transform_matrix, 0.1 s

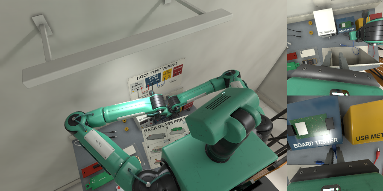R 488 -126 47, 8 1 -100, 3 -100 -1, 11. L 419 34 282, 25 -9 -96, -35 -94 0, 26. Base. Camera -43 288 1108, 59 -24 -77, -43 -90 -5
right matrix: 0.996 0.032 0.081 0.488 0.031 -0.999 0.011 -0.126 0.081 -0.008 -0.997 0.047; gripper: 0.011
left matrix: 0.904 -0.346 0.251 0.419 -0.333 -0.938 -0.093 0.034 0.268 0.000 -0.963 0.282; gripper: 0.026
base: 0.000 0.000 0.000

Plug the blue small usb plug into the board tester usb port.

right matrix: 0.997 0.020 0.079 0.491 0.020 -1.000 0.000 -0.127 0.079 0.002 -0.997 0.046; gripper: 0.000
left matrix: 0.904 -0.346 0.251 0.419 -0.334 -0.938 -0.092 0.033 0.267 0.000 -0.964 0.282
